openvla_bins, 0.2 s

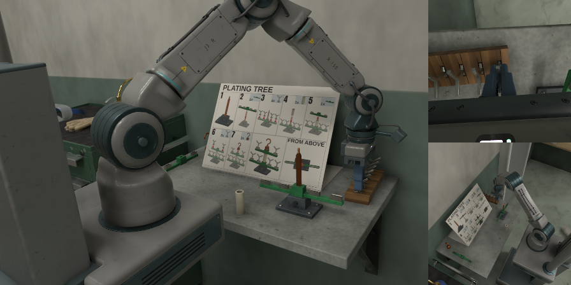R 373 108 942, 8 95 30, -57 29 -76, 4. Base. Camera 477, -8 -95 -32

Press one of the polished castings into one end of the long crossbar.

128 128 128 128 128 128 0 128 128 128
